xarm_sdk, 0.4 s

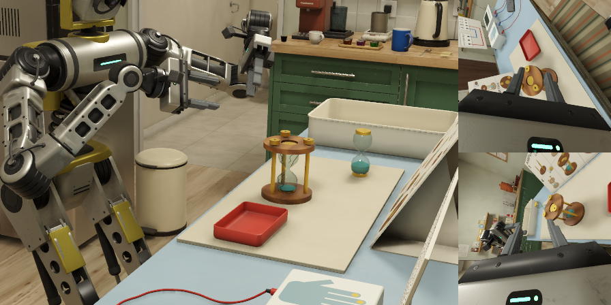R 446 -32 1078, 49 84 -24, 37 -45 -81, 50. L 433 163 1060, 36 -66 -66, -58 40 -71, 40. Base. Camera 1401 -1405 1451, -53 80 -29, 83 56 3
right.set_servo_cartesian([446.0, -31.6, 1078.1, -106.5, -32.1, -21.1])
right.set_gripper_position(387)
left.set_servo_cartesian([432.5, 162.9, 1060.4, -132.8, -13.6, -138.8])
left.set_gripper_position(312)
base.move(0.0, 0.0, 0.0)

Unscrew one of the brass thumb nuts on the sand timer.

right.set_servo_cartesian([464.8, 17.0, 1003.2, -97.3, -14.8, -21.2])
left.set_servo_cartesian([489.7, 125.9, 1036.0, -158.2, 7.6, -170.6])
base.move(-0.2, 0.0, 0.0)
